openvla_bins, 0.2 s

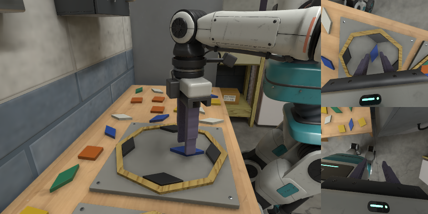R 436 -353 882, 2 92 39, 40 -37 84, 60. L 62 86 483, 2 92 39, 23 37 -90, 42. Base. Camera 310, -2 -92 -39

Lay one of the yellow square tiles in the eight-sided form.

128 128 128 128 128 128 120 108 123 113 128 108 128 95 128 128 128
